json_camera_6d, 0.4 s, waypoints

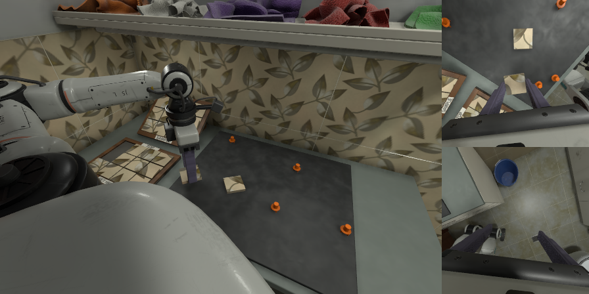R 477 307 24, 0 79 62, 56 51 -65, 128. L -89 68 570, 1 79 61, 32 58 -75, 55. Base. Head 56 38. Camera 476, 0 -79 -62
{"right": {"position": [0.477, 0.307, 0.024], "rotation": [0.831, -0.342, 0.439, 0.557, 0.512, -0.654], "gripper": 0.128}, "left": {"position": [-0.089, 0.068, 0.570], "rotation": [0.949, -0.199, 0.245, 0.316, 0.575, -0.755], "gripper": 0.055}, "base": [0.000, 0.000, 0.000], "head": [0.978, 0.662]}

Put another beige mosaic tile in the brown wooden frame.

{"right": {"position": [0.477, 0.307, 0.024], "rotation": [0.831, -0.342, 0.439, 0.557, 0.512, -0.654], "gripper": 0.128}, "left": {"position": [-0.209, 0.016, 0.636], "rotation": [1.000, 0.013, -0.018, -0.022, 0.613, -0.790], "gripper": 0.047}, "base": [0.000, 0.000, 0.000], "head": [0.978, 0.663]}
